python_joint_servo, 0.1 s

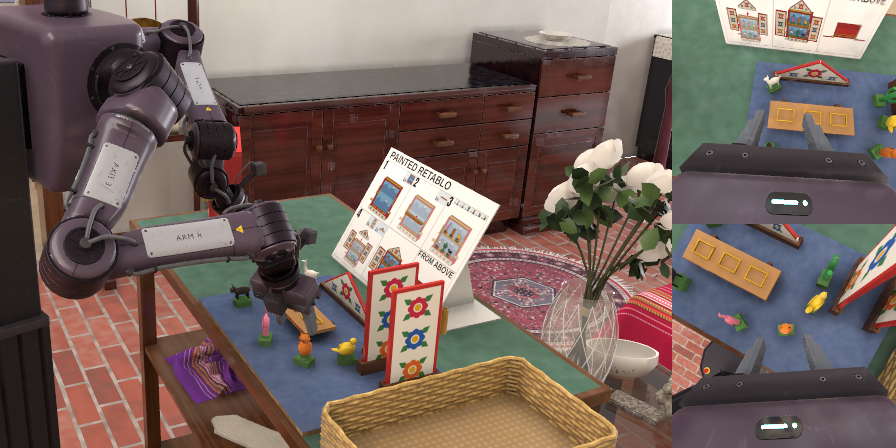R joints -52 25 39 131 -64 -30 -132, 280 -349 109, 42 15 -89, 31 -95 -2, 54. L joints 89 -12 -117 100 -70 -44 10, 401 -119 149, 61 -15 -78, -25 -97 -1, 54. Torso joints 828. Base. Camera -583 -1343 825, 64 67 -37, 73 -68 4
right.servo_j([-0.908, 0.437, 0.676, 2.281, -1.122, -0.520, -2.311])
right.gripper.move(0.054)
left.servo_j([1.560, -0.210, -2.048, 1.752, -1.217, -0.768, 0.171])
left.gripper.move(0.054)
torso.move(0.828)
base.move(0.000, 0.000, 0.000)

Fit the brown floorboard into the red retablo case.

right.servo_j([-0.909, 0.410, 0.653, 2.259, -1.094, -0.566, -2.354])
left.servo_j([1.381, -0.275, -2.040, 1.574, -1.180, -0.874, 0.039])
